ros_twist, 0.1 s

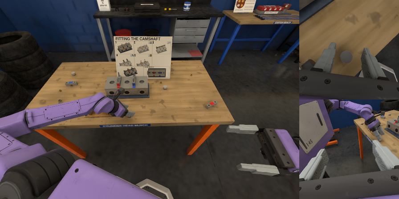R 319 -159 279, -23 96 -17, 97 23 1, 94. L 443 282 56, 52 -27 -81, -46 -89 0, 55. Base. Head 22 50. Camera 122 28 618, 60 24 -76, 37 -93 0

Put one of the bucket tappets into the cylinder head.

right_twist: {linear: {x: 0.000, y: 0.000, z: 0.000}, angular: {x: 0.00, y: 0.00, z: 0.00}}
right_gripper: {position: 0.094}
left_twist: {linear: {x: 0.006, y: 0.011, z: -0.040}, angular: {x: 0.00, y: 0.00, z: 0.00}}
left_gripper: {position: 0.047}
cmd_vel: {linear: {x: 0.000, y: 0.000}, angular: {z: 0.00}}
head: {pan: 0.00, tilt: 0.00}
